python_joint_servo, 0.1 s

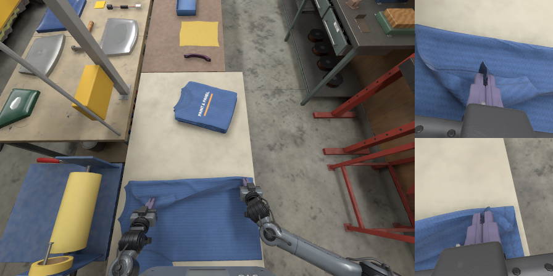R joints -11 43 -62 110 40 -45 36, 304 -195 50, 61 1 -79, 1 -100 0, 4. L joints -57 -8 9 121 -11 -25 -2, 208 264 74, 62 0 -78, 1 -100 0, 4. Torso joints 613. Base. Head 0 69. Camera 216 0 900, 36 0 -93, 0 -100 0
right.servo_j([-0.193, 0.744, -1.085, 1.917, 0.698, -0.781, 0.632])
right.gripper.move(0.004)
left.servo_j([-0.991, -0.136, 0.159, 2.106, -0.185, -0.437, -0.031])
left.gripper.move(0.004)
torso.move(0.613)
base.move(0.000, 0.000, 0.000)
head.move(0.000, 1.201)

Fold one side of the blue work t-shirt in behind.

right.servo_j([-0.195, 0.733, -1.091, 1.887, 0.710, -0.745, 0.632])
right.gripper.move(0.000)
left.servo_j([-0.973, -0.133, 0.159, 2.052, -0.180, -0.386, -0.038])
left.gripper.move(0.000)
